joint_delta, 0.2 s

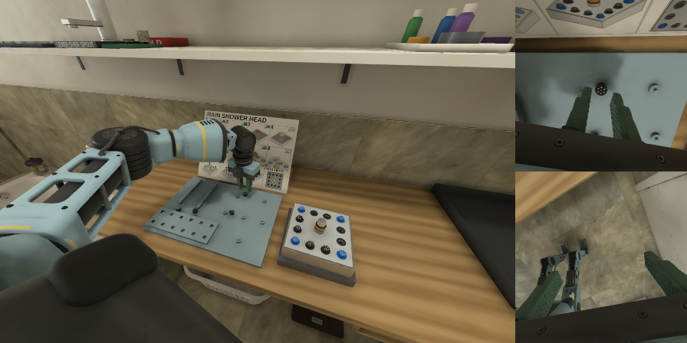R joints 30 115 17 123 -55 96 -143, 315 -387 316, 0 0 -100, 0 -100 0, 110. L joints 111 47 -101 73 93 -80 27, 586 369 56, 0 0 -100, 1 -100 0, 26. Torso joints 448. Base. Head 32 36. Camera 164 46 518, 69 43 -59, 53 -85 0

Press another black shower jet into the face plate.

R499500500500500500500500 L489497500495496510499500
